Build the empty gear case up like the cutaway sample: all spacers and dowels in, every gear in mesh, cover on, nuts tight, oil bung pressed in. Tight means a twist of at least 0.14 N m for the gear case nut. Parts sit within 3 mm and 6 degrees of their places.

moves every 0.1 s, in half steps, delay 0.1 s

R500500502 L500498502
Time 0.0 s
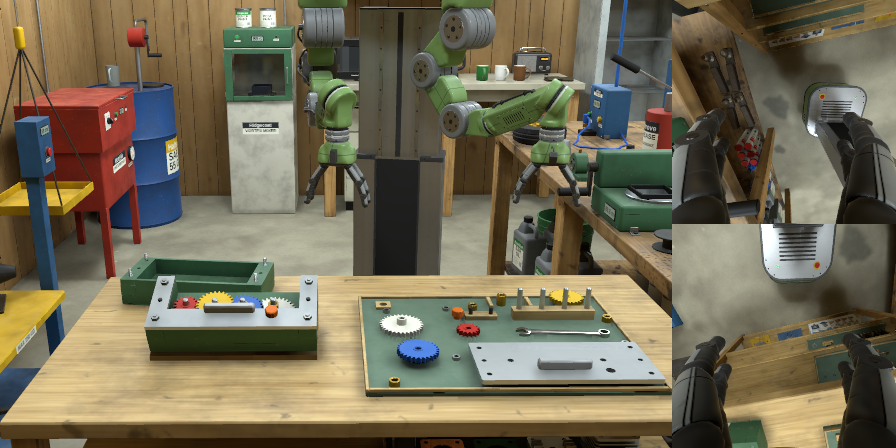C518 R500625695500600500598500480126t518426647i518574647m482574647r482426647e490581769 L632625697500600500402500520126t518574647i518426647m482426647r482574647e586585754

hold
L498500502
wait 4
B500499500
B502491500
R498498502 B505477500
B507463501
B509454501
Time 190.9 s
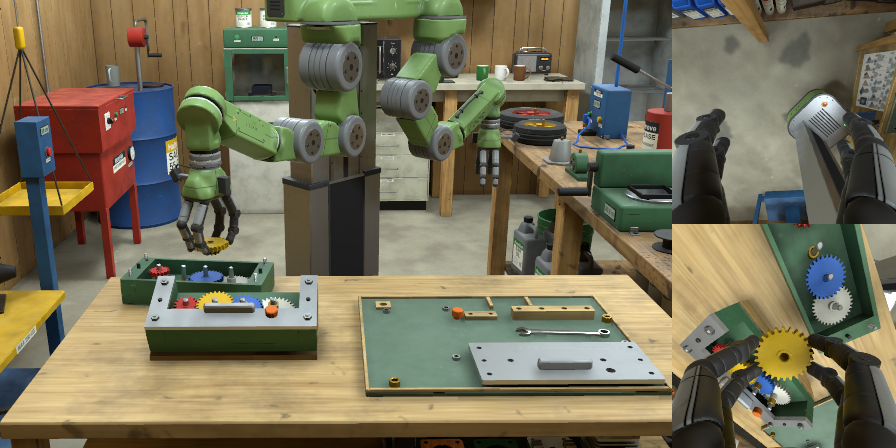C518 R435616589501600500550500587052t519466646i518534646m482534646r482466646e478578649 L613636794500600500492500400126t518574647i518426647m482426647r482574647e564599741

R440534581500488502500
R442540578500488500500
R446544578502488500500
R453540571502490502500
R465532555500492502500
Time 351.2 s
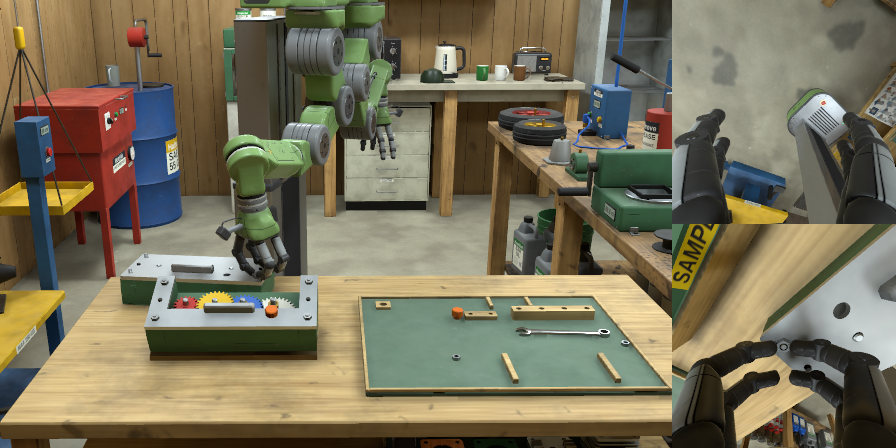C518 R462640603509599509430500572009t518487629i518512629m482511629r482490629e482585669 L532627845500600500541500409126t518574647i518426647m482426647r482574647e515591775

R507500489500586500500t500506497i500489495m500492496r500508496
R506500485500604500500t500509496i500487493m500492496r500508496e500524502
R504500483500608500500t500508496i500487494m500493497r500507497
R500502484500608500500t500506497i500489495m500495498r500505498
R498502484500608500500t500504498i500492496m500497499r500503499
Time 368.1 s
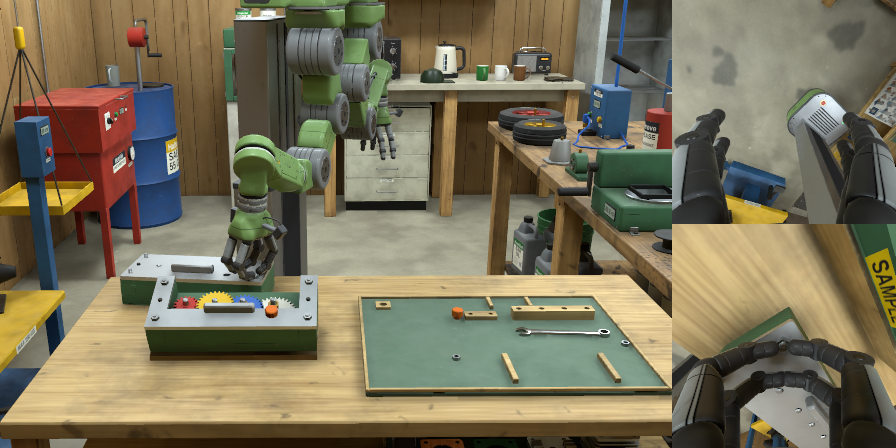C518 R455640602491599508436500423007t519488630i518512631m482505628r482495628e483599668 L532627845500600500542500409126t518574647i518426647m482426647r482574647e515592775

R502500504500528500500
R502500502500518502500
Rt499516489i500475482m500480485r500520485
R502502500500502500500t500506497i500490495m500492496r500508496
Rt500499500i500500501m500499500r500501500
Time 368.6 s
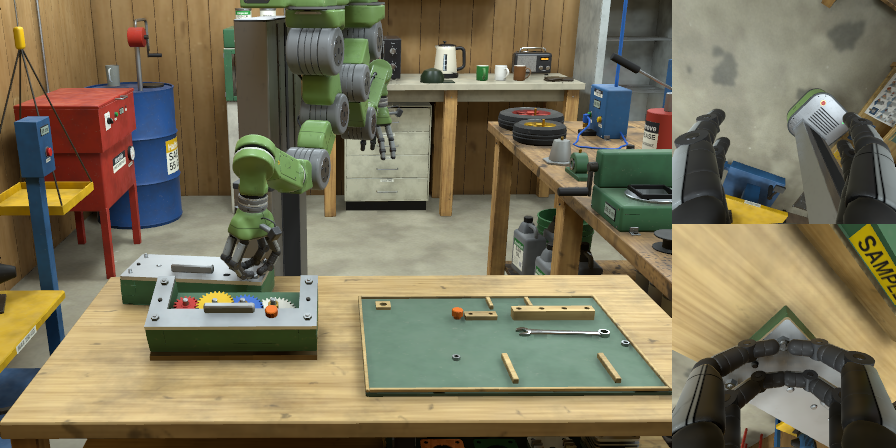C518 R455639603492599509426500433007t519488631i518512631m482505629r482495629e483599668 L532627845500600500542500409126t518574647i518426647m482426647r482574647e515592775

R500502500t500498500i500501500m500501500r500499500
Rt500498500i500502500m500501499r500499499
Rt500497500i500503500m500502499r500498499
Rt500494500i500506500m500506500r500493500
Rt500493500i500507500m500510501r500490501
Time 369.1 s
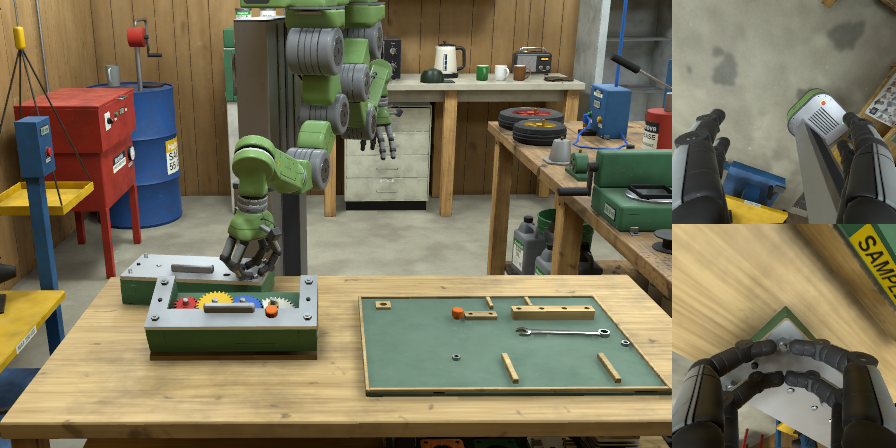C518 R456640603492599509426500433013t519485631i518514631m482508629r482492629e483599668 L532627845500600500542500409126t518574647i518426647m482426647r482574647e515592775

Rt499497500i500505499m500509501r500491501
Ri500502500
Rm500503500
Rt500501500i500499500
hold
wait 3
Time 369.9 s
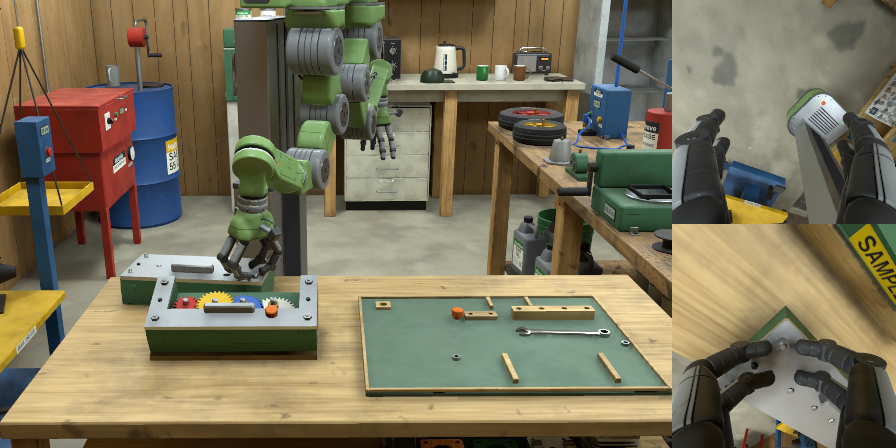C518 R455640603492599509426500433021t518481631i518519631m482518630r482482630e483599668 L532627845500600500542500409126t518574647i518426647m482426647r482574647e515592775

R500498500500496500500
R500498500500494500500t500503500i500497499m500498500r500502500
R500500502500496500500t500505500i500495499m500495500r500504500
Rt500505500i500495500r500504500
Rt500504500i500495500m500495500r500504500
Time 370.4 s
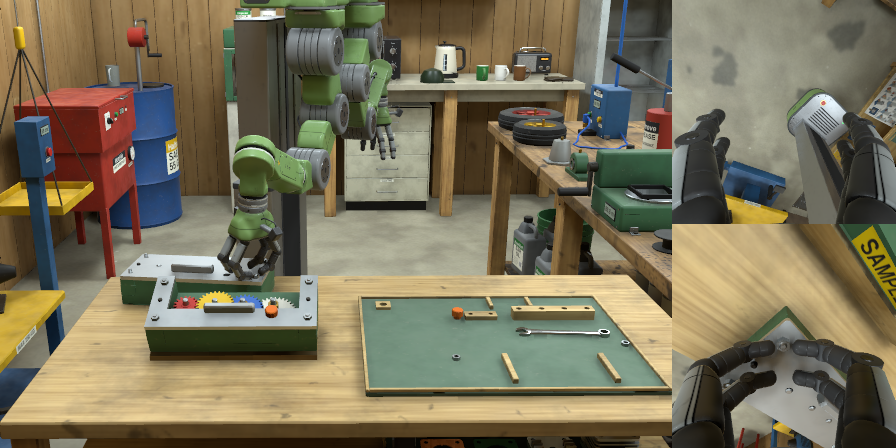C518 R455640603491599509428500431013t518486631i518515630m482515630r482485630e483599668 L532627845500600500542500409126t518574647i518426647m482426647r482574647e515592775

Rt500503500i500495500m500495500r500504500
Rt500498500i500495500m500495500r500504500
Ri500501500m500495501r500504501
Ri500501499m500495500r500504500
Rm500495500r500505500
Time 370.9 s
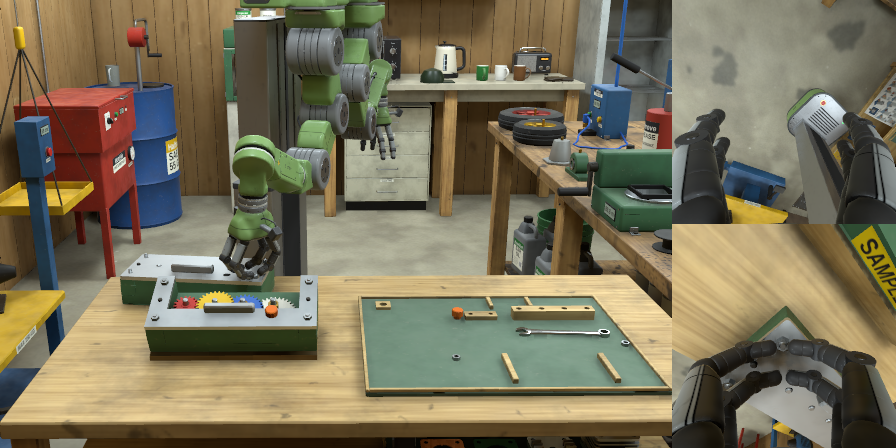C518 R455640603491599509428500431012t518485631i518513631m482508631r482491631e483599668 L532627845500600500542500409126t518574647i518426647m482426647r482574647e515592775

Rr500505500
Rt500509496i500488494m500489493r500511494
Rt500517490i500477485m500479483r500521483
Rt500516490i500477484m500478481r500521482
Rt500516490i500475483m500477482r500522482
R500500500500502500500i500474482m500476481
R502500502500512500500t500517489i500474481r500524481
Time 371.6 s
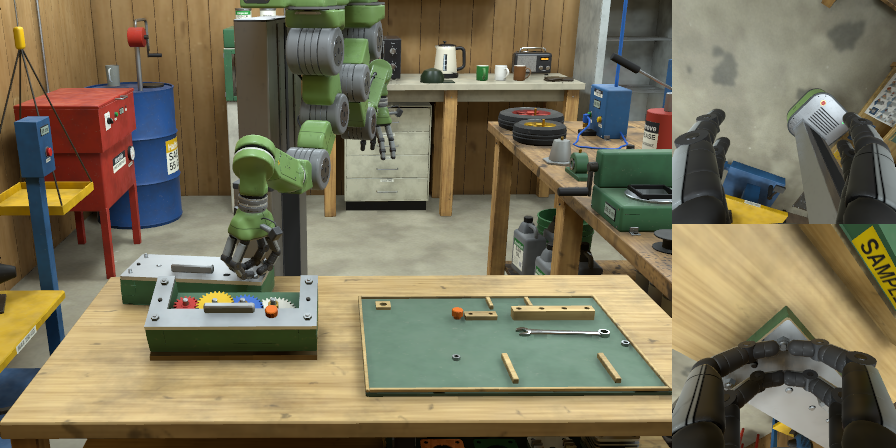C518 R455640603491599509428500431008t518488630i518512630m482505630r482494630e483599668 L532627845500600500542500409126t518574647i518426647m482426647r482574647e515592775

R504502504500524500500t500517488i500473480m500475480r500524480
R504502504500530500500
R504502504500532500500t500518487i500472478m500475480r500524480
R504502504502532500500t500519486i500471477m500475479r500525479
R504502504502530500500
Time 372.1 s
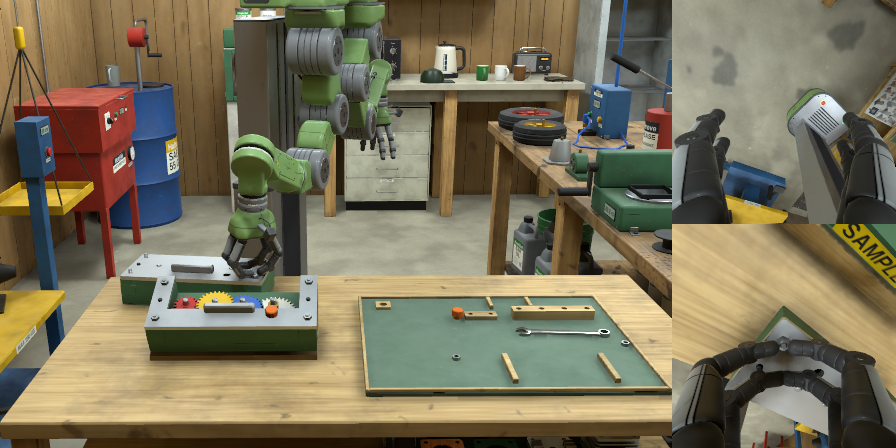C518 R456639603494599510416500447008t518488631i518512631m482504629r482494630e482599667 L532627845500600500541500409126t518574647i518426647m482426647r482574647e515592775

R502502502500520500500t501520485i500470475m500474477r500526478
Rt501516489i500475482m500479484r500521484
Rt500506496i500490495m500492495r500508495
Rt500500499i500500501m500500501r500501500
R502504500t500499499i500501500m500501500r500499500
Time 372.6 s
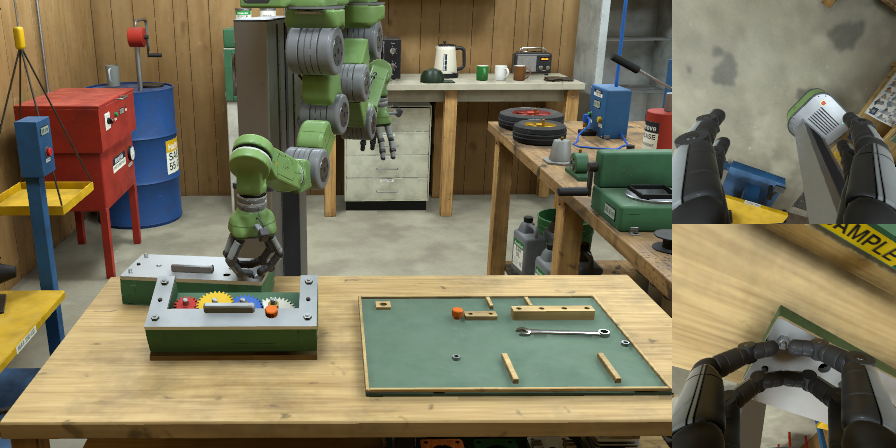C518 R457639604496599511409500459008t518488631i518512631m482504630r482494630e482599667 L532627845500600500542500409126t518574647i518426647m482426647r482574647e515592775

Rt500498499i500503500m500501499r500499499
Rt500497500i500503500m500501499r500498499
Rt500494500i500506500m500506499r500494499
Ri500509500m500512500r500490500
Ri500505500m500511501
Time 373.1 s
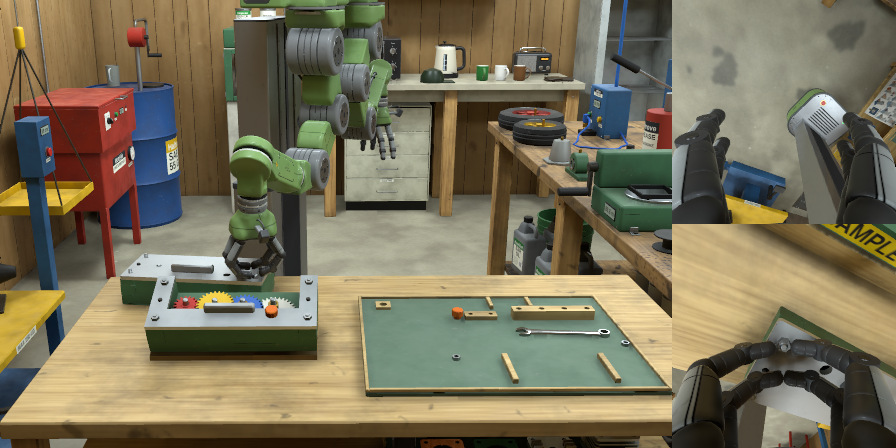C518 R457640604496599511409500459016t518484630i518515631m482508630r482490630e482599667 L532627845500600500542500409126t518574647i518426647m482426647r482574647e515592775

Rt501500500i500501500r500495501
Ri500498500r500498501
hold
hold
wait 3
R500480502
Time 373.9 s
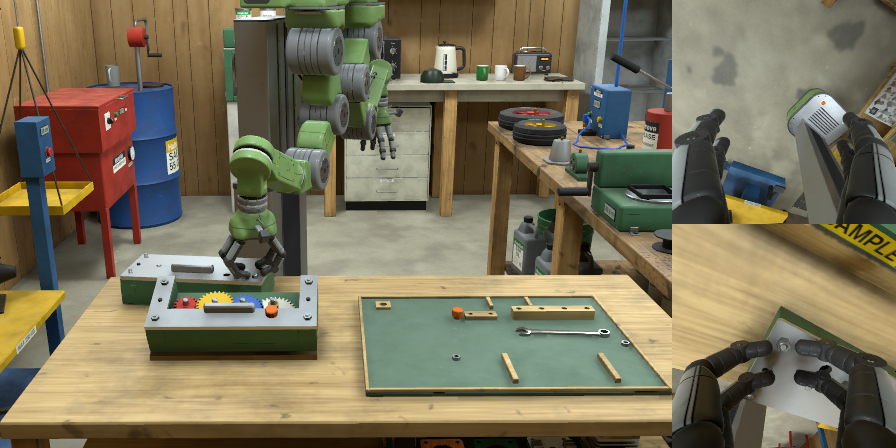C518 R457640604495599511409500459021t519482630i518519631m482518630r482482631e482599667 L532627845500600500542500409126t518574647i518426647m482426647r482574647e515592775

R500458502
R500442502
R500434502
R500442502
R500458500
